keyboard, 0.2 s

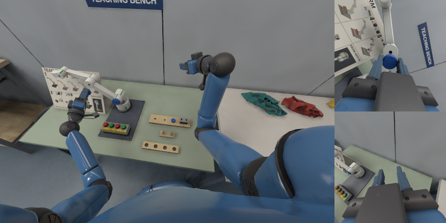R 90 319 526, -39 47 79, 88 -6 47, 36. L -469 476 492, -4 -8 100, 52 -85 -4, 40. Base. Camera 1507, 0 80 60, 100 0 0

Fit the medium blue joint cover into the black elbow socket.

L> a11 r5 w3 i2 q1 l2 x9
